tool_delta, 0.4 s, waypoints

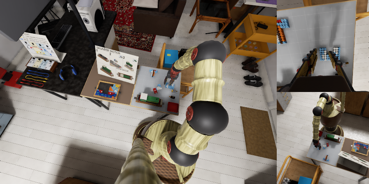R 303 959 472, 0 100 0, 96 0 -27, 45. Base. Camera 1004, 0 93 36, 100 0 0

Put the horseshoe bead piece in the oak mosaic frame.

R501500518500500500500 B500500500
